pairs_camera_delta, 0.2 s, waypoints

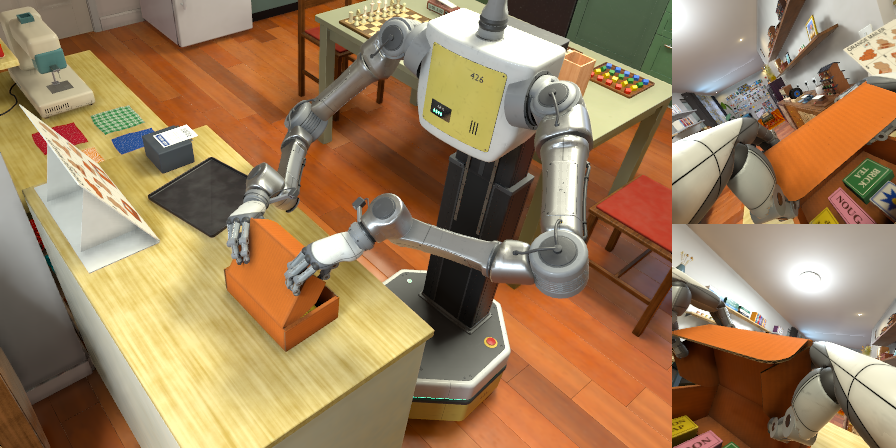R -200 80 1364, 5 99 -14, -39 -11 -91, 46, tips 13 19 134, 26 81 135, 7 81 135, -11 43 71. L -65 122 1265, -40 72 57, 80 -3 61, 50, tips 14 -19 133, 24 -86 135, 7 -85 135, -11 -86 131. Camera 1096, 4 -74 -67

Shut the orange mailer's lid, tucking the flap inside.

R: position x=+9 y=+7 z=-3 rotation rx=+1.2 ry=-1.0 rz=+2.1 grip=-1 thumb thumb_x=+0 thumb_y=+1 thumb_z=+0 index index_x=+0 index_y=+0 index_z=+1 middle middle_x=+0 middle_y=+0 middle_z=+0 ring ring_x=+0 ring_y=+0 ring_z=+0 | L: position x=-7 y=-2 z=+7 rotation rx=+0.6 ry=+0.2 rz=-1.0 grip=-7 thumb thumb_x=-1 thumb_y=-5 thumb_z=+0 index index_x=+0 index_y=+2 index_z=+0 middle middle_x=+0 middle_y=-2 middle_z=+0 ring ring_x=+0 ring_y=+0 ring_z=+0
